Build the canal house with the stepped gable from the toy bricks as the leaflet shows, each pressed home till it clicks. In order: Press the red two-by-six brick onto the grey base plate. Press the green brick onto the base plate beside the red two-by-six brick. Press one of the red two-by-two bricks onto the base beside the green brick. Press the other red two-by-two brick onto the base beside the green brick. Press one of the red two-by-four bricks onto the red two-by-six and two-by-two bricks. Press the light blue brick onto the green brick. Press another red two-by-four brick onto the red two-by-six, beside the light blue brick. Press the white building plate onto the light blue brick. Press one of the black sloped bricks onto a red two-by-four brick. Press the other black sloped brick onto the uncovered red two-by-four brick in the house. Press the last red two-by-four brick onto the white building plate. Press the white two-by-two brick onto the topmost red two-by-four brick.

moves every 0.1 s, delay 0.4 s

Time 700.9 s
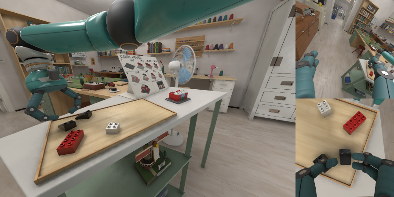C519 R432537319532593483454500411030t500476629i512524630m488523630e487476317 L415453162433537564553463576126t500575645i512426647m488426647e424498110 E455519

R501513498499499500500
R500511499
R500508500
R500505500
hold
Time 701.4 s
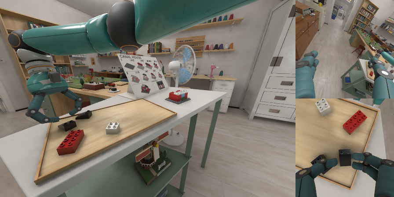C519 R433540319533593483455499411030t500476629i512524630m488523630e487478317 L415453162433537564553463576126t500575645i512426647m488426647e424498110 E455519

hold
Rt500505500i500497500m500497500
Rt500506500i500495500m500495500
hold
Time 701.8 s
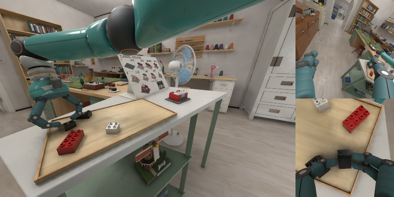C519 R433543318532593482455499411030t500476629i512524630m488523630e487480316 L415453162433537564553463576126t500575645i512426647m488426647e424498110 E455519

Rt500499500i500498500m500499500
Rt500502498i500497499m500497499
Rt500506496i500494497m500494497
Rt500510494i500492496m500492496
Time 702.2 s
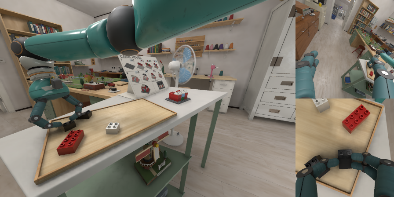C519 R433543318532593482455499411025t500479630i512521631m488521631e487480316 L415453162433537564553463576126t500575645i512426647m488426647e424498111 E455519

Rt500510495
Rt500511494i500491496m500491496
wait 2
R502485501500501501500
R505471503502502503500
R513471509505505507500
R521481513507507510500
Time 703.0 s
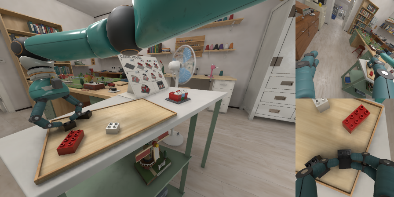C519 R433543318532593482455499411025t500479630i512521631m488521631e487480316 L415453162433537564553463576126t500575645i512426647m488426647e424498111 E455519

R526486516508508512500
R528488517510509516500e559494534
R530490517513511519500e566493531
R531492517514512521500
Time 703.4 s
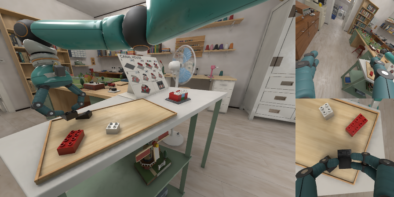C519 R438533322522597487449500414025t500479630i512521631m488521631e499476328 L415453162433537564553463576126t500575645i512426647m488426647e424498111 E455519

R531494517514512522500
R531494517514513521500
R532496518514514520500
R533497519513516519500
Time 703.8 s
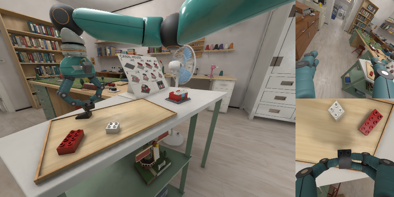C519 R450528330495600504436500424025t500479630i512521631m488521631e526473341 L415453162433537564553463576126t500575645i512426647m488426647e424498110 E455519

R535497521511518518500
R538496524507520514500
R541496527502522510500
R541497528499524508500
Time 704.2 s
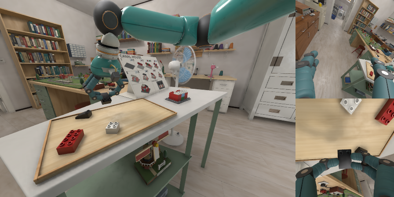C519 R463526339469590529422493438025t500479630i512521631m488521631e553472343 L415453162433537564553463576126t500575645i512426647m488426647e424498110 E455519

R542498529497524506500
R543498530496524506500
R542497530496525507500
R542498529496525507500
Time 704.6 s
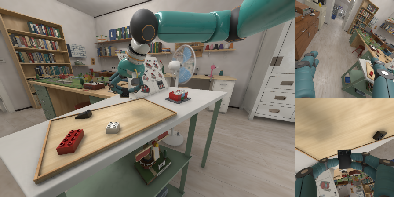C519 R480524350466582545408481466025t500479630i512521631m488521631e573466339 L415453162433537564553463576126t500575645i512426647m488426647e424498110 E455519

R542499529496524507500
R541500529492522505500
R540499529487521504500
R538499529481519504500
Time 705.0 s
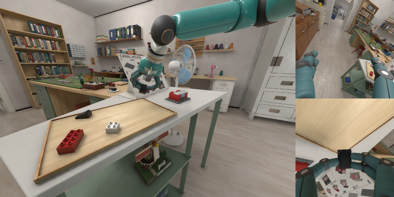C519 R499523363476582551405470502025t500479630i512521631m488521631e585456333 L415453162433537564553463576126t500575645i512426647m488426647e424498110 E455519

R535500527478516504500
R533500526476514505500
R532500524474513506500
R532501524474512506500
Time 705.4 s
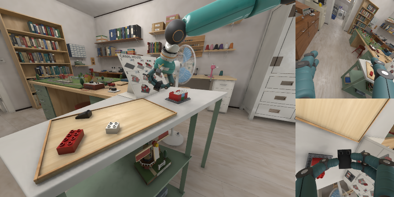C519 R516523376485590541413468538025t500479630i512521631m488521631e591446327 L415453162433537564553463576126t500575645i512426647m488426647e424498110 E455519

R532502524475510506500
R530502523478509506500e484523516
R529503522481508506500
R527505520485507505500
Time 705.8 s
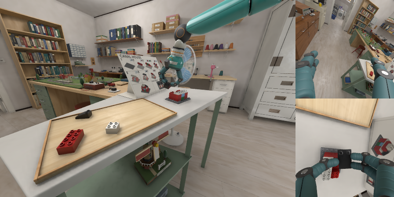C519 R530523386483598509425481564025t500479630i512521631m488521631e591448328 L415453162433537564553463576126t500575645i512426647m488426647e424498110 E455519

R525512517489506503500
R518512513494505501500
R509508506
hold
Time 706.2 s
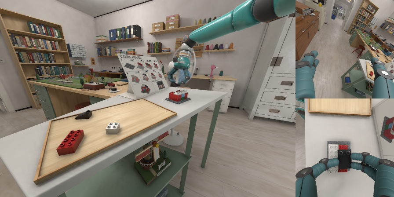C519 R543525394473595482435496576025t500479630i512521631m488521631e583459334 L415453162433537564553463576126t500575645i512426647m488426647e424498111 E455519

hold
hold
R501504502500500500500
R500508503499499501500
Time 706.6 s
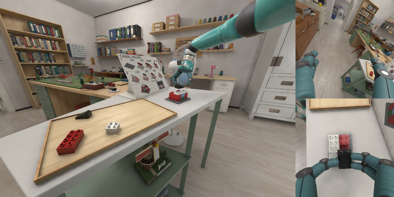C519 R547528397471593478438499578025t500479630i512521631m488521631e578465337 L415453162433537564553463576126t500575645i512426647m488426647e424498110 E455519

R499510502
R500508501
R501506500
R500504500
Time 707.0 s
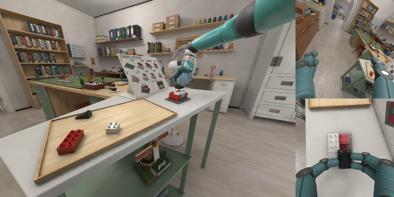C519 R547530398471593478437499578025t500479630i512521631m488521631e576466338 L415453162433537564553464576126t500575645i512426647m488426647e424498111 E455519

R500503500
R501502499
R500502498
R498503497
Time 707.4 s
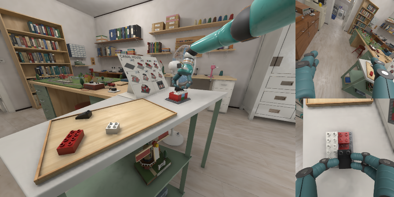C519 R547533398471593477437499578025t500479630i512521631m488521631e576468338 L415453162433537564553463576126t500575645i512426647m488426647e424498111 E455519

R500504499
R502505501499500500500
R502510501497500503500
R501515500496500505500
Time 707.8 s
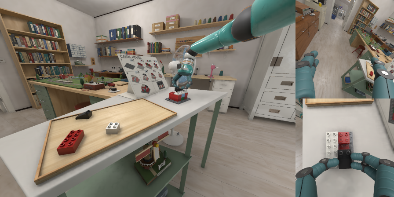C519 R547533397471593478437499578025t500479629i512521631m488521630e577468338 L415453162433537564553463576126t500575645i512426647m488426647e424498111 E455519

R501514499497500504500
hold
hold
R501507500500500496500
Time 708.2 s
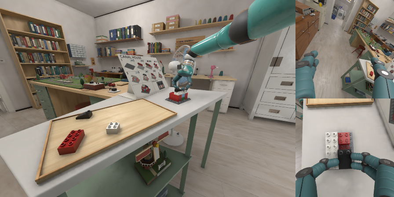C519 R547534398466591475438498578025t500478629i512521631m488521630e574471339 L415453162433537564553463576126t500575645i512426647m488426647e424499111 E455519

R501502500502500494500t500508497i500493497m500493498
R501500500502500496500t500503499i500498499m500497499
R501499500501500498500t500499499i500501500m500501499
R500499500501500499500t500498499i500503500m500502499
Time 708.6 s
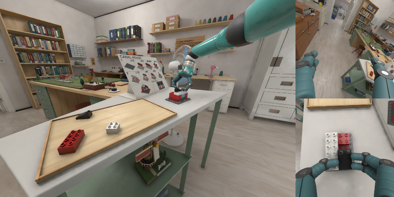C519 R547534398467591475438498578026t500478628i512521630m488521629e574471339 L415454162433537564553463576126t500575645i512426647m488426647e424499111 E455519

Rt500496500i500504500m500504500
Rm500503501
Rt500497501i500503500m500502501
Rm500502501
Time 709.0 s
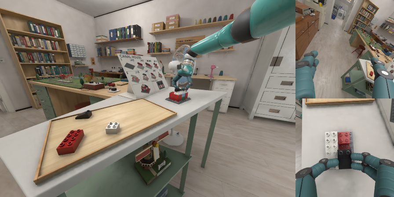C519 R547534397471593477438499578027t500478628i512522630m488521629e576468338 L415453162433537564553463576126t500575645i512426647m488426647e424498110 E455519

hold
R499498500t500499501
R495489497501500499500
R489481494503501497500
R482483490507503496500
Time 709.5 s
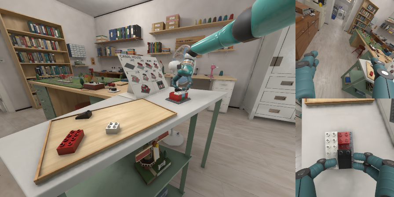C519 R547534397471593478438499578035t500474629i512526630m488525630e577468338 L415453162433537564553463576126t500575645i512426647m488426647e424498110 E455519

R477490486511503495500
R474494484513503494500
R472496483517505494500
R469498481521506494500
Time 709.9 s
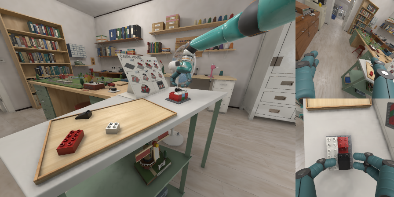C519 R542528394475596486440496580036t500473630i512526630m488526630e582462335 L415453162433537564553463576126t500575645i512426647m488426647e424498110 E455519

R468498478523506496500
R466499477524506498500
R463499476524507502500
R460500474523507505500
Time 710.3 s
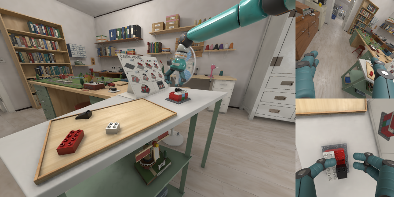C519 R532526389484598510444482581036t500473630i512526630m488526630e590450329 L415453162433537564553464576126t500575645i512426647m488426647e424498110 E455519

R456499473517506509500
R452499473509506512500e483523515
R450500473502506512500e479525518
R450500472497505512500
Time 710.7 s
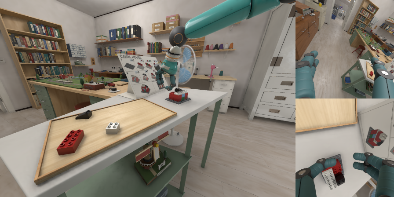C519 R516526379485588545451454574036t500473630i512526630m488526630e591449328 L415453162433537564553464576126t500575645i512426647m488426647e424498110 E455519

R451503472494505512500
R450500472493505512500
R450502472490505509500
R451502474488505505500
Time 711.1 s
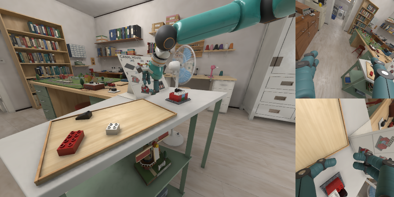C519 R495526367475582552467442575036t500473630i512526630m488526630e582460335 L415453162433537564553464576126t500575645i512426647m488426647e424499111 E455519

R454503476485506498500e445522510
R457503479483506490500e435514508
R460503481483506484500e428508503
R464504482484506480500
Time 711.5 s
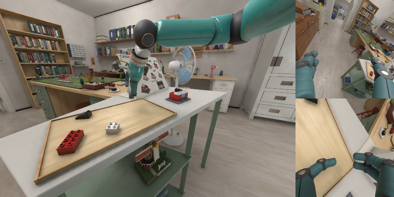C519 R473526355468584543481450584036t500473630i512526630m488526630e566473341 L415453162433537564553464576126t500575645i512426647m488426647e424498110 E455519

R465503483486506478500
R466506483488505476500e421494480
R468507483491505478500e427487474
R471507485494505481500e435486469
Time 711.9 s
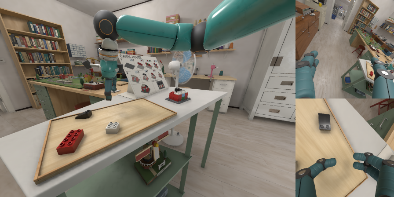C519 R456527347491597522482476595036t500473630i512526630m488526630e536477342 L415453162433537564553464576126t500575645i512426647m488426647e424498110 E455519

R474509488496504485500e442490465
R479517490498503489500
R485519493500502493500
R494514497
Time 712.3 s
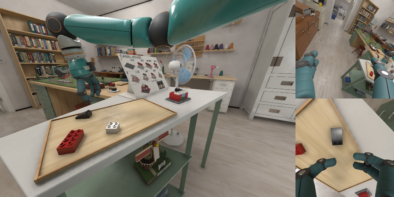C519 R443530339524597507484497599036t500473630i512526630m488526630e504473331 L415453162433537564553464576126t500575645i512426647m488426647e424498110 E455519

hold
hold
hold
R500508499
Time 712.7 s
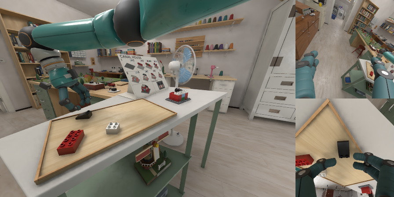C519 R437537335536593504487500599036t500473630i512526630m488526630e489474319 L415453162433537564553463576126t500575645i512426647m488426647e425498111 E455519

R500514498499499501500
R500515499499498501500
R499511500
R500508500
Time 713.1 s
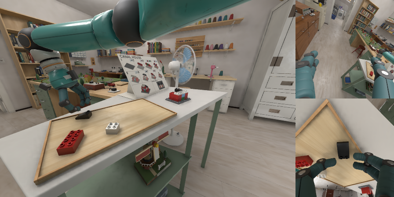C519 R437538335535593505487500599036t500473630i512526630m488526630e490475320 L415453162433537564553463576126t500575645i512426647m488426647e424498111 E455519

R500505500500500501500
hold
hold
hold
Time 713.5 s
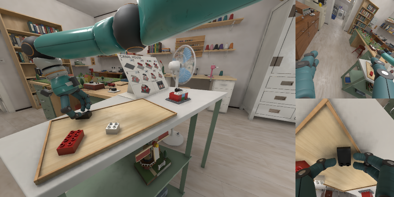C519 R437543335535594504485501599036t500473630i512526630m488526630e490478319 L415453162433537564553463576126t500575645i512426647m488426647e424498111 E455519

Rt500506499i500492500m500492500
Ri500489500m500490500
Ri500495500m500496500
Rt500498500i500501500
Rt500502498i500499499m500499499
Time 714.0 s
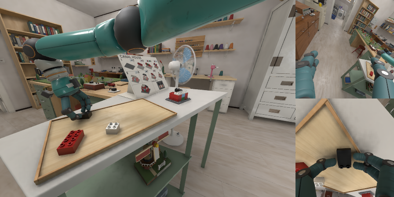C519 R437543335534594504485501599033t500474630i512525630m488524630e490478320 L415453162433537564553463576126t500575645i512426647m488426647e424499111 E455519

Rt500501499
Rt500503499i500497499m500497499
Ri500496499
Rt500504499m500496499
Ri500496499
Rt500505498i500495499m500495499
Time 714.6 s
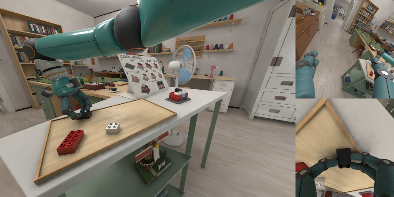C519 R437543335534594504485501599025t500477629i512519630m488519630e490478320 L415453162433537564553463576126t500575645i512426647m488426647e424499111 E455519

R501493500t500506498
R502479500500499501500i500494498m500494498
R506471504502498504500t500508497
R515475507504498509500i500493497m500493497
R521481510504497512500t500509496e547489535
R525485513506496515500e556489534
R527487513508495519500t500510495i500492497m500492497
